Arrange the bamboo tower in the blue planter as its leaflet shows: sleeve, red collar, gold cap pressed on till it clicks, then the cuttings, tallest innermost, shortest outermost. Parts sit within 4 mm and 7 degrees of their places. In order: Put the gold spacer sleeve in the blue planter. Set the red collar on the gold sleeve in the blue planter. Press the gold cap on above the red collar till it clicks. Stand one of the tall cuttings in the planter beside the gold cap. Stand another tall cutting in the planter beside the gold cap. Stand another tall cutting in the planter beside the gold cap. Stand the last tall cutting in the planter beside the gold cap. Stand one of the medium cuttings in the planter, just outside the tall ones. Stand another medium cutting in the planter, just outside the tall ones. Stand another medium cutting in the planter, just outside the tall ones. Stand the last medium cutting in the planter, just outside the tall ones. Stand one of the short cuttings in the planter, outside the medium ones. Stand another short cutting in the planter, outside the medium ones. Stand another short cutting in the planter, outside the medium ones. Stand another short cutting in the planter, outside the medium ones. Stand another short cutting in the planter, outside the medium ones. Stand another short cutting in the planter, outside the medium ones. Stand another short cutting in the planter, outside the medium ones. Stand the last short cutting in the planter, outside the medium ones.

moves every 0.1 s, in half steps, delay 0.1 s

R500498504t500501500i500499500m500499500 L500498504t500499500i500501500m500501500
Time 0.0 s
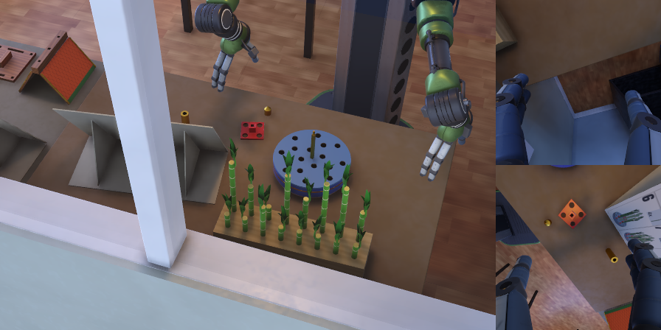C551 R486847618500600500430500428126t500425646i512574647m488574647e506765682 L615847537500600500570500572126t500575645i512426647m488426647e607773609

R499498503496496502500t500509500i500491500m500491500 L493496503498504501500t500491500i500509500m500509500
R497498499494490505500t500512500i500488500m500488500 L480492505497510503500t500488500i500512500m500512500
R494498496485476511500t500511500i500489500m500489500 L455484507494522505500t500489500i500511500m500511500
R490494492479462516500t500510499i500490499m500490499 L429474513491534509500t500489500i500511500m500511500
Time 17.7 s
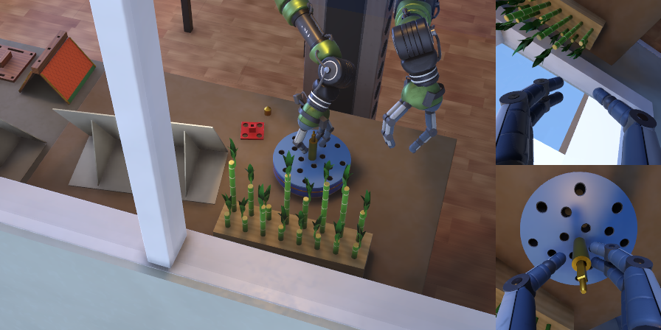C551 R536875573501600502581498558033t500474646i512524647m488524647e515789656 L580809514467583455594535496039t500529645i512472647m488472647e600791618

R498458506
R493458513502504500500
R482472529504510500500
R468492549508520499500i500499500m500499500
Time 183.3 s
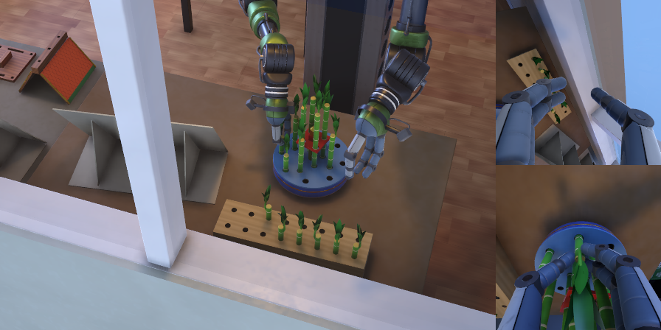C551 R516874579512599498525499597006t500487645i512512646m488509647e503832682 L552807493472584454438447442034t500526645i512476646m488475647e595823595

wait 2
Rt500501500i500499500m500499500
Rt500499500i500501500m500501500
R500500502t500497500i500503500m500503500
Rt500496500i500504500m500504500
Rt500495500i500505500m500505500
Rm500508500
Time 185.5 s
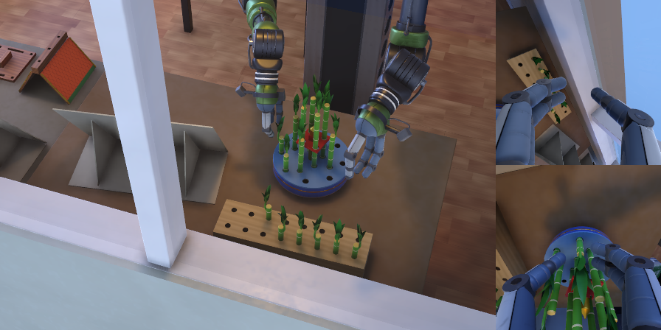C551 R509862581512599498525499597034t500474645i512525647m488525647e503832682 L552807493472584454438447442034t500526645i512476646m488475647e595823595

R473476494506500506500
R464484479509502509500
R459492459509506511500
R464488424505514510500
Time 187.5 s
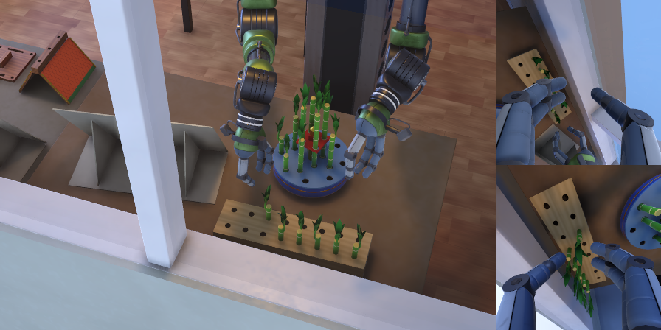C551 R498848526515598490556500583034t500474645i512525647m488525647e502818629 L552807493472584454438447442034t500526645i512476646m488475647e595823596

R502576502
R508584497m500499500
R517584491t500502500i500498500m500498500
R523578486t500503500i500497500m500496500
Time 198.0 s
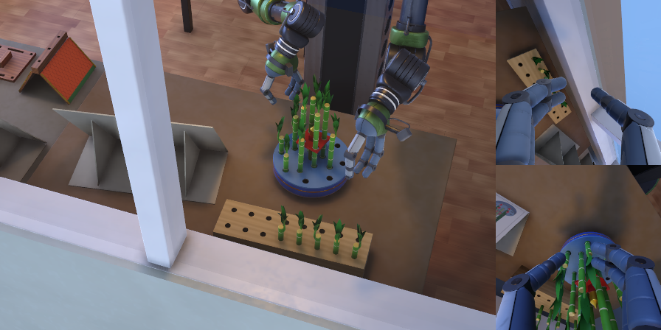C551 R515854599500600495588503547034t500474646i512525646m488525646e501832685 L552807493472584454438447442034t500526645i512476646m488475647e595823595

R424456395513496517500
R440466372511490511500
R467482354508482503500
R487494347506478496500
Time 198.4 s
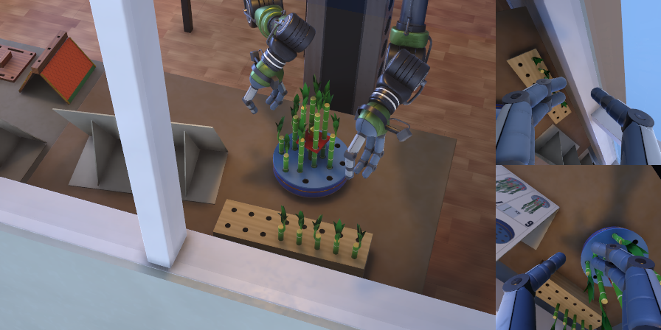C551 R503847581491600503586506550034t500474646i512525646m488525646e506832667 L552807493472584454438447442034t500526645i512476646m488475647e595823595

R502502343503474492500
R510506343499474488500
R516506342493476484500
R518504342489478483500
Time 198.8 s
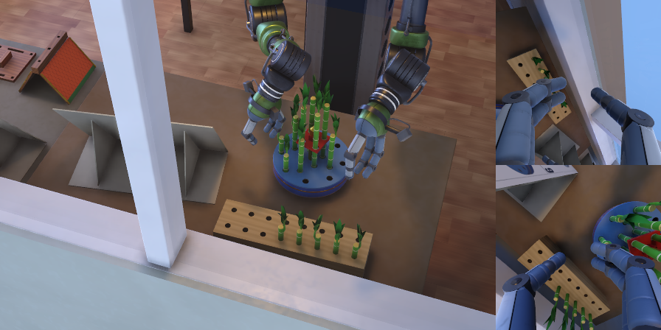C551 R503848554495600506578500562034t500474646i512525646m488525646e508825644 L552807493472584454438447442034t500526645i512476646m488475647e595823595

R516502344485482481500
R517500348481484481500
R512498363479490482500
R509498383477494484500
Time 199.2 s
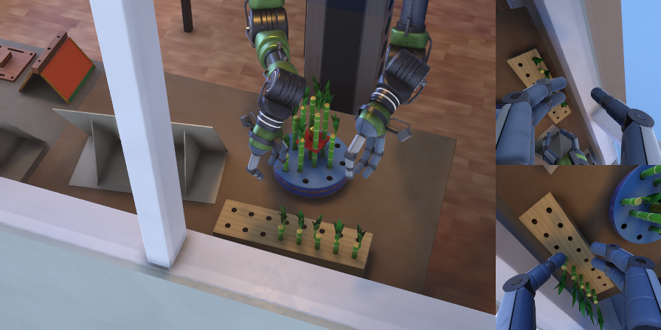C551 R505848527505600499571497570034t500474646i512525646m488525646e508815626 L552807493472584454438447442034t500526645i512476646m488475647e595823596

R506496415481498487500
R504496444485498491500
R502496472
hold
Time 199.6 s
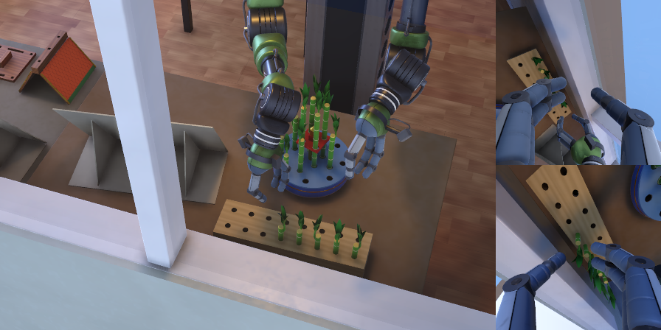C551 R506848512512599490570499572034t500474646i512525646m488525646e507808616 L552807493472584454438447442034t500526645i512476646m488475647e595823596

hold
hold
R500526504498500500500
R502552502
R504578500498500500500
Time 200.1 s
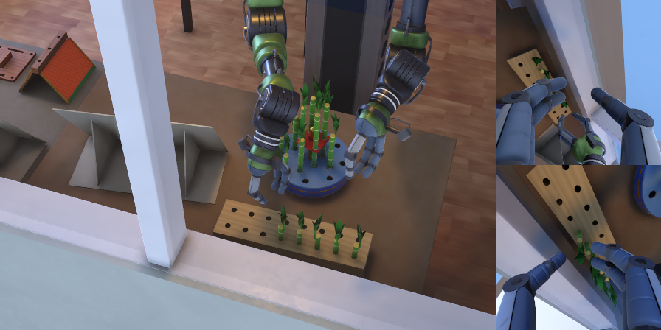C551 R506848511512599488570500572034t500474646i512525646m488525646e507808616 L552807493472584454438447442034t500526645i512476646m488475647e595823596

R508584493t500502500i500497500m500498500
R513584489i500499500m500499500
R521578484t500503500i500497500m500497500
R523564482t500505500i500495500m500496500
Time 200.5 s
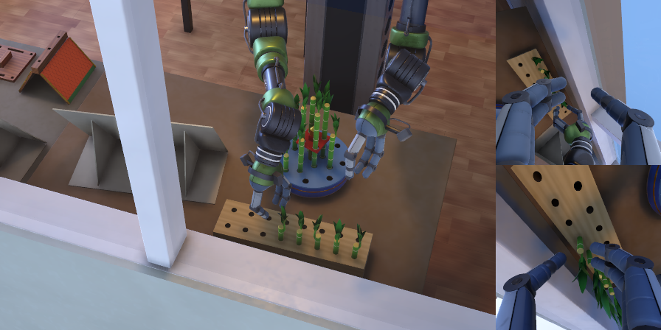C551 R508863510512599488569500572032t500475646i512524646m488524646e507808616 L552807493472584454438447442034t500526645i512476646m488475647e595823596

R521554480t500505500m500496500
R517538485t500505500i500495500m500496500
R513526491t500504500i500496500m500496500
R508512497t500501500i500499500m500500501
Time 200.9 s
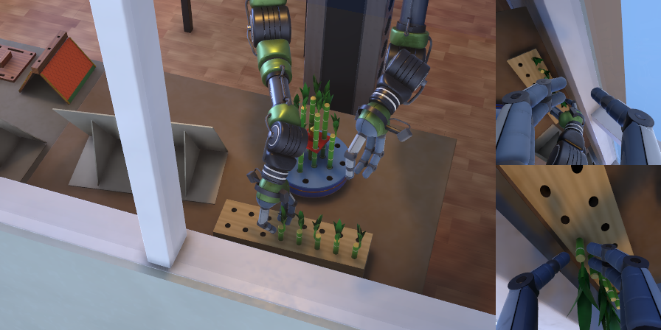C551 R511873506512599488569500572022t500480646i512519646m488520646e509803611 L552807493472584454438447442034t500526645i512476646m488475647e595823596

Rt500502499i500499500m500499500
Rt500501500i500499500m500498500
Rt500502500
Rt500502500i500497500m500497500
Rt500504500i500495500m500495500
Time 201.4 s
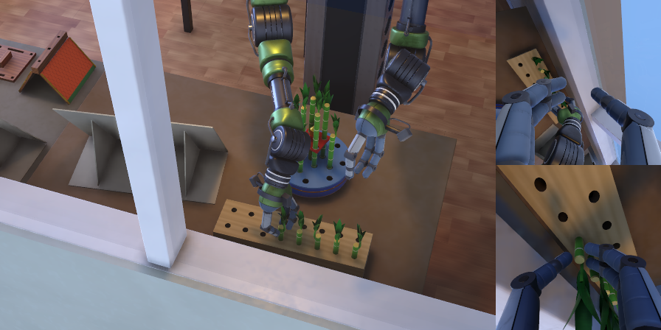C551 R512875506512598488570500572016t500483645i512517646m488517646e510801610 L552807493472584454438447442034t500526645i512476646m488475647e595823596

Rt500504500m500495500
Rt500504500i500495500m500495500
Rt500504500i500495500m500495500
Rt500505500i500495500m500495500
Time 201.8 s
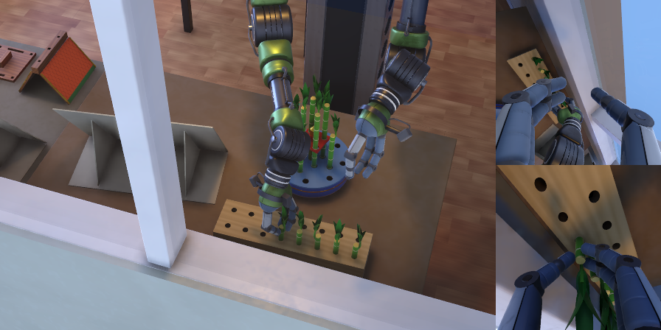C551 R512875505512598488570500572008t500487645i512512647m488512647e510801610 L552807493472584454438447442034t500526645i512476646m488475647e595823596

Rt500501500i500499500m500499500
Rt500502499i500499499m500498499
hold
hold
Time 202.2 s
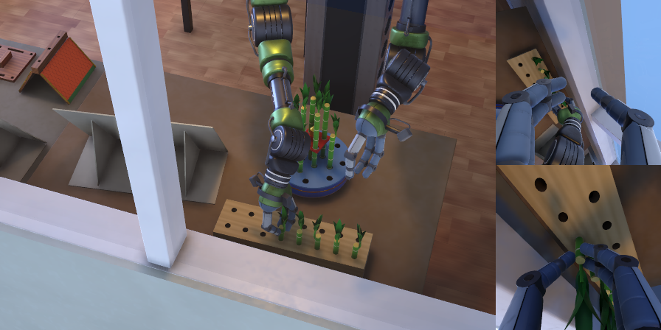C551 R512875506512598488570500572006t500488646i512511647m488511647e510801610 L552807493472584454438447442034t500526645i512476646m488475647e595823596

hold
R498494502
R498486502
R498468502
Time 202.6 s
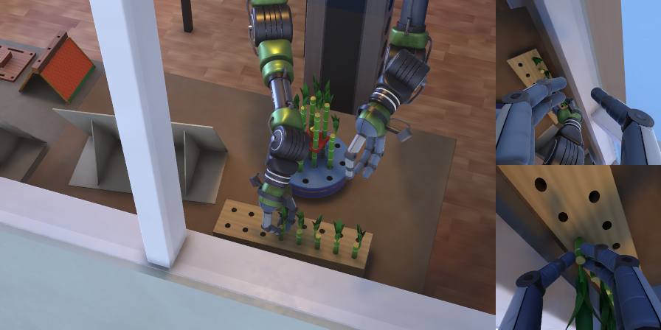C551 R512875505512598488570500572006t500488646i512511647m488511647e510801610 L552807493472584454438447442034t500526645i512476646m488475647e595823596

R498448502
R498430502
R498422504
R500430504
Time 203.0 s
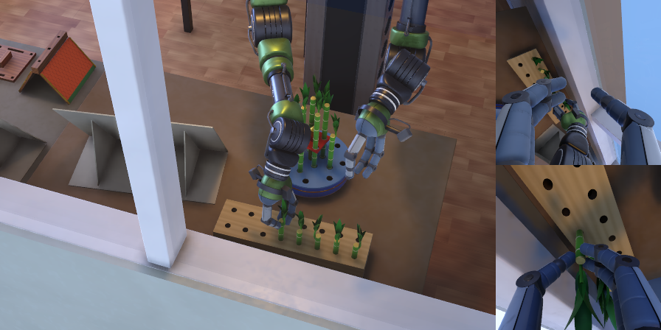C551 R512866505512598487570501572006t500488646i512511647m488511647e510803611 L552807493472584454438447442034t500526645i512476646m488475647e595823596

R500442504
R500464504
hold
hold
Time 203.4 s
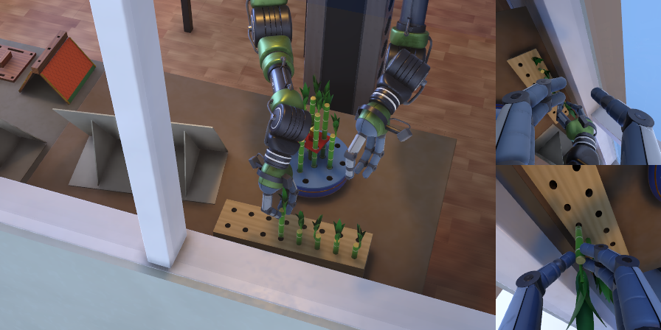C551 R512857505512598487570501572006t500488646i512511647m488511647e510803612 L552807493472584454438447442034t500526645i512476646m488475647e595823596

R498498502
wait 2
R499496508500502500500
R497494516500504500500
R496492530500506500500
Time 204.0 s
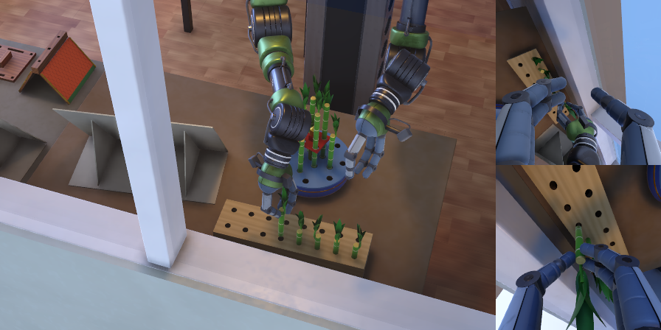C551 R512857506512598488570500571006t500488646i512511647m488511647e510803612 L552807493472584454438447442034t500526645i512476646m488475647e595823596

R493490543500508500500
R492490559500510500500
R491488569500512500500
R492490577500514498500
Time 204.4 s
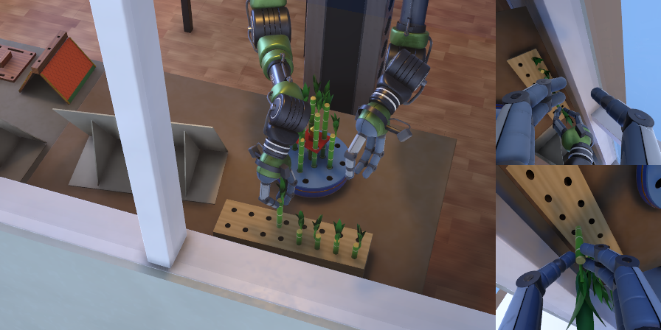C551 R511855513512598487573501568006t500488645i512511647m488511647e509809617 L552807493472584454438447442034t500526645i512476646m488475647e595823596

R490492583500514498500
R489494589500514500500
R487494593502512500500
R485494597502514500500
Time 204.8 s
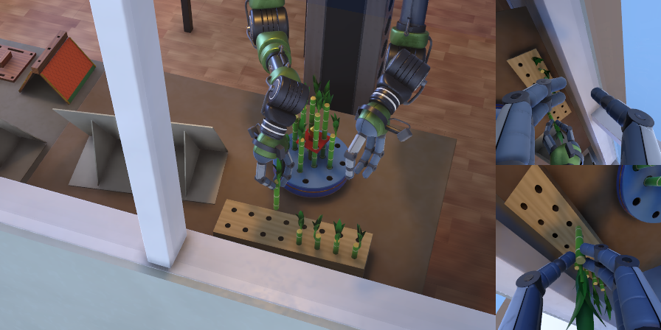C551 R510854527511598485579501561006t500488645i512511647m488511647e509817629 L552807493472584454438447442034t500526645i512476646m488475647e595823596

R484494602502514498500
R480494608502516500500
R478492612500518500500
R477488616500520500500
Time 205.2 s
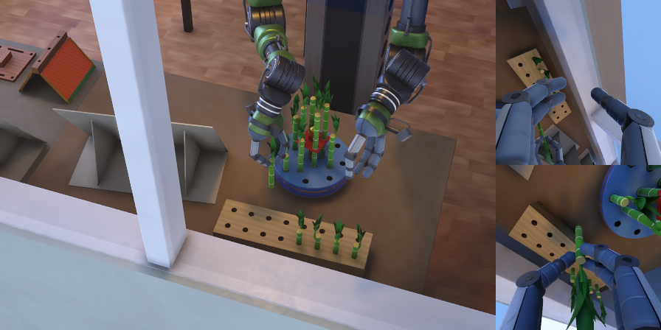C551 R507853544510598485584500554006t500488645i512511647m488511647e507825642 L552807493472584454438447442034t500526645i512476646m488475647e595823596

R477486618502520498500
R483482622502520498500
R489482623502518498500
R501482626502514500500
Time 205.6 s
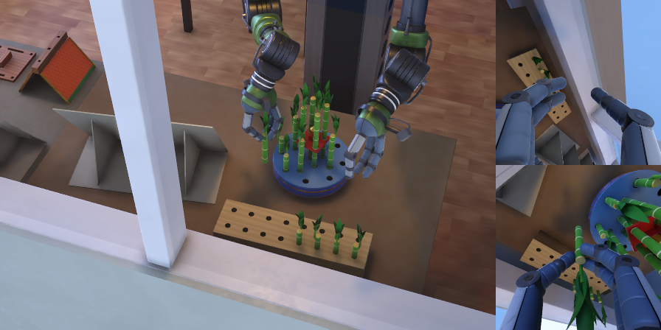C551 R503851564509598483590499544006t500488645i512511647m488511647e506830658 L552807493472584454438447442034t500526645i512476646m488475647e595823596

R516484627
R531486626502500500500
R545488621502494500500
R558492608502488500500
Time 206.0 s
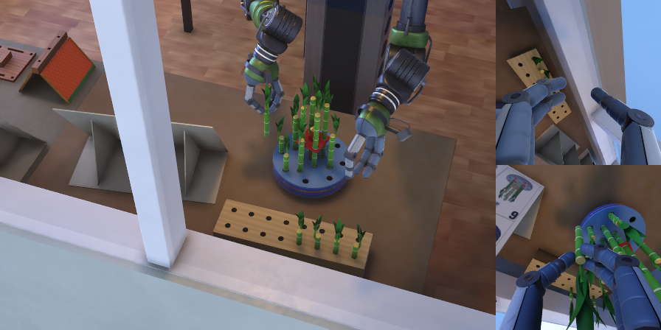C551 R506848586508598483592499540006t500488645i512511647m488511647e504832676 L552807493472584454438447442034t500526645i512476646m488475647e595823595

R567496591502482500500
R573500569502478500500
R578504550500474500500
R587512532500468500500
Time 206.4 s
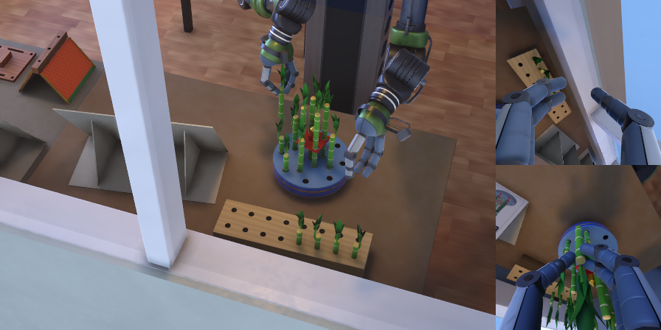C551 R517847601509598484587500549006t500488645i512511647m488511647e500832689 L552807493472584454438447442034t500526645i512476646m488475647e595823595

R596520517500464498500
R600532493502464498500
R596542473502466498500
R573548460500476500500
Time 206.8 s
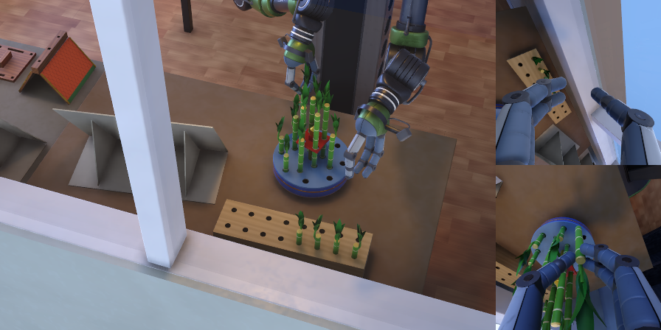C551 R533851603512598487576499565006t500488645i512511647m488511647e497832689 L552807493472584454438447442034t500526645i512476646m488475647e595823595

R549548456500486498500
R525538464
R510526475
R503512488
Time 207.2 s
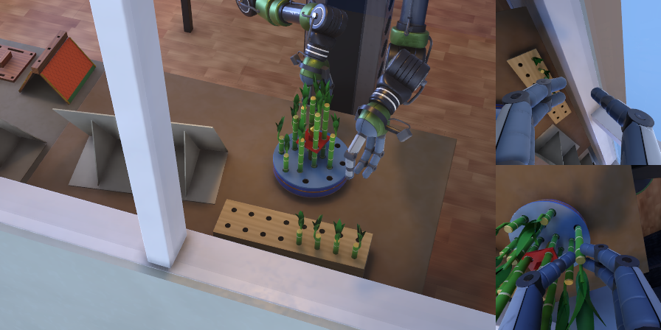C551 R542859596514598488570499572006t500488645i512511647m488511647e501832683 L552807493472584454438447442034t500526645i512476646m488475647e595823595

hold
hold
hold
R500504504
R500510504
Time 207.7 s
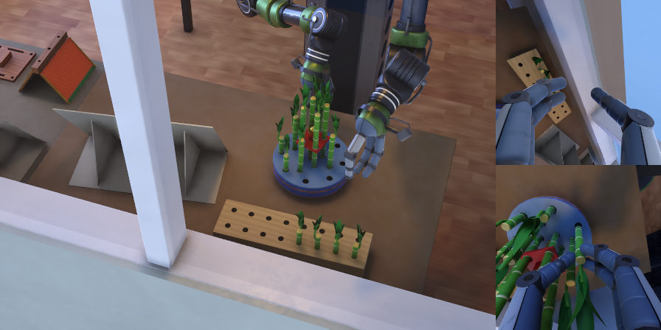C551 R542860594514598488570499572006t500488645i512511647m488511647e502832682 L552807493472584454438447442034t500526645i512476646m488475647e595823595

R500520504
R500528502
R500540502
R500550502
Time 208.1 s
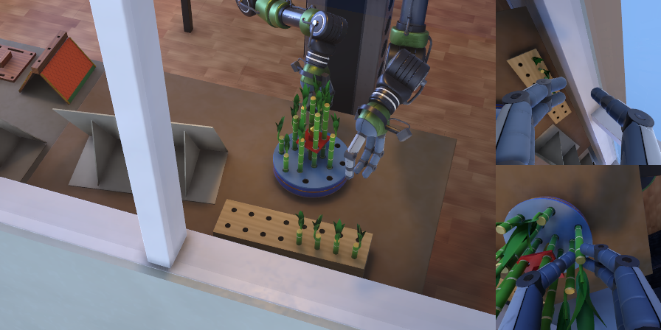C551 R542864594514598488570499572006t500488645i512511646m488511647e501832683 L552807493472584454438447442034t500526645i512476646m488475647e595823595

R500552502
R498548502498500498500
R498536502
R498522502
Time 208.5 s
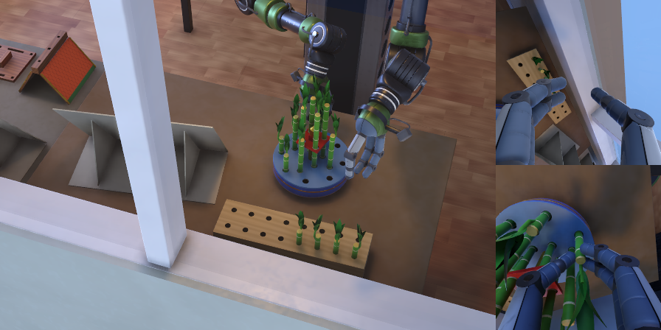C551 R542872594514598488570499572006t500488645i512511646m488511647e500832685 L552807493472584454438447442034t500526645i512476646m488475647e595823595

R500510502
hold
hold
Ri500499500
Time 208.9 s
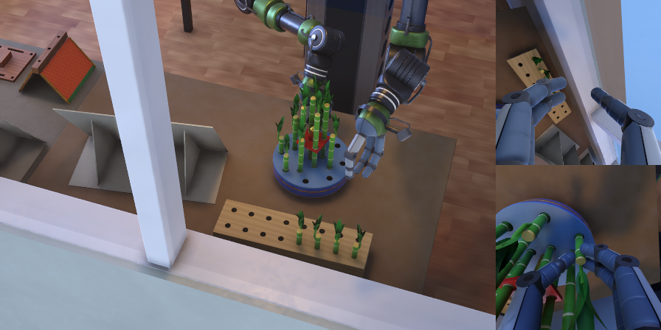C551 R542874594515598487570499572005t500488645i512511646m488511647e499832686 L552807493472584454438447442034t500526645i512476646m488475647e595823595

Rt500501500i500499500m500499500
Rt500499500i500501500m500501500
Rt500498500i500503500m500503500
Rt500496500i500504500m500504500
Rt500495500i500505500m500505500
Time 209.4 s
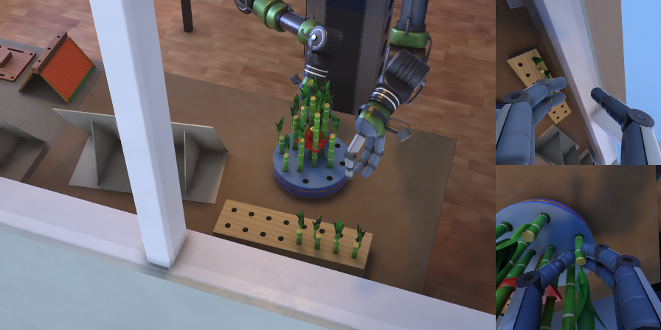C551 R542875594515598487570499572008t500487645i512512646m488513647e499832686 L552807493472584454438447442034t500526645i512476646m488475647e595823595

Rt500494500i500505500m500505500
Rt500496500
hold
hold
Ri500501500
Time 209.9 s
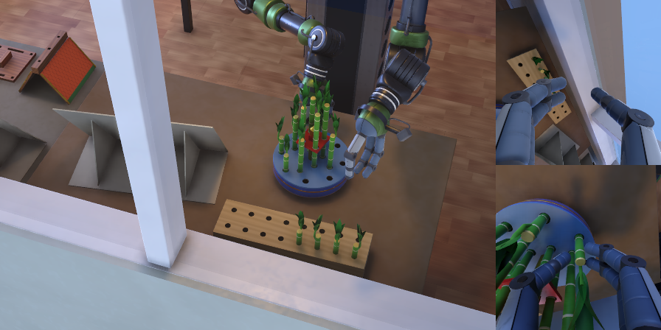C551 R542875594515598487570499572020t500481646i512517646m488518647e499832686 L552807493472584454438447442034t500526645i512476646m488475647e595823595

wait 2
R496486506t500492500i500508500m500508500 L502510498504502498500
R493470509t500489500i500511500m500510500 L503524492512506497500
R489454513 L511550481523510492500
R487446513t500495500 L516570473533512489500
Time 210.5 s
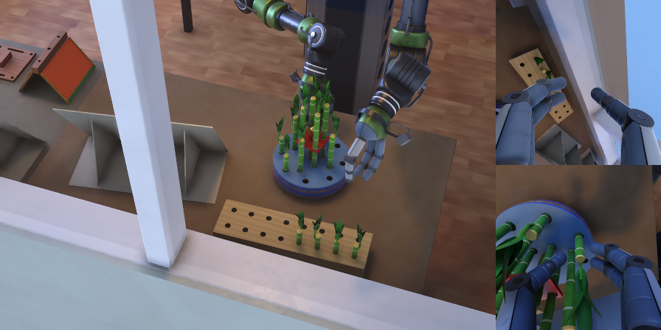C551 R541872595515598487570499572035t500473646i512525647m488525647e499832686 L552810492472586458437450441034t500526645i512476646m488475647e595823595

R489442513i500502500 L520586468541516487500
R491442513 L522594468543516487500
R495444514 L524594474543516487500
R497444518500502502500 L525592480541516487500
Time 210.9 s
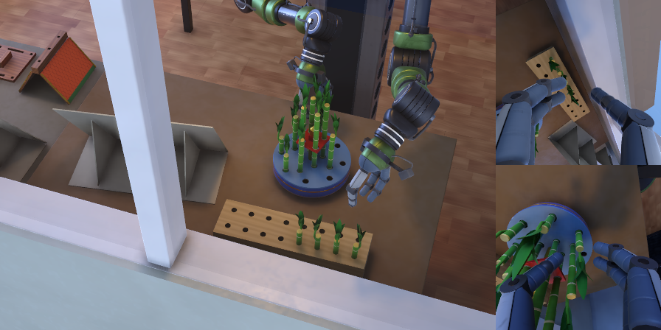C551 R539862597515598487570499572041t500471646i512528647m488528647e499832687 L556825487476595482428470437034t500526645i512476646m488475647e595818586

R496436526502504504500 L525588486537514485500
R488426531502508504500 L523582488533514484500
R467420520500514502500 L519570491525510484500
R442416500498518500500 L516554493519508487500
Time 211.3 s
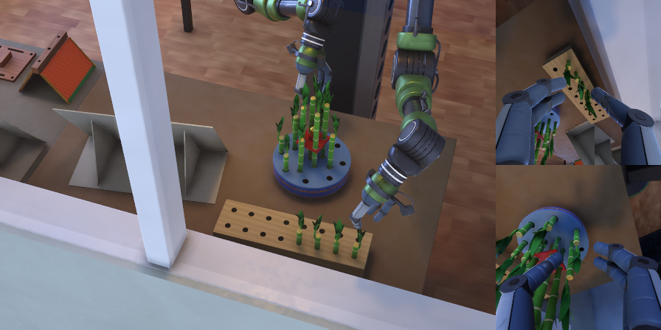C551 R538851601513598487572500570041t500471646i512528647m488528647e499832685 L560841485484599505421491440034t500526645i512476646m488475647e595811576

R416416472492522499500 L512538495513504491500
R398418451488526497500 L506522498508504493500
R391424432484528497500 L504510500
R392430418480530496500 L500502502
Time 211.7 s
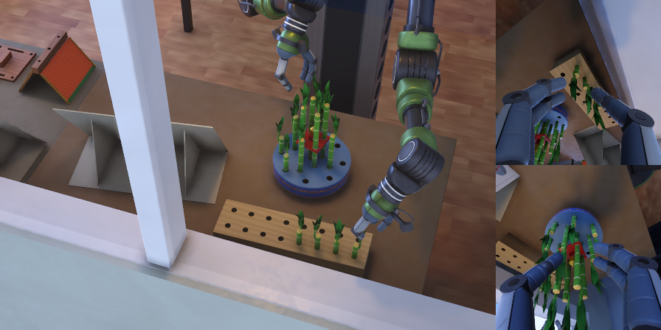C551 R524836596513597481581501559041t500471646i512528647m488528647e502832682 L562848484490599514419500442034t500526645i512476646m488475647e595807571

R399436403476530496500
R408440393473530494500
R417444382471530494500
R423446375469528492500
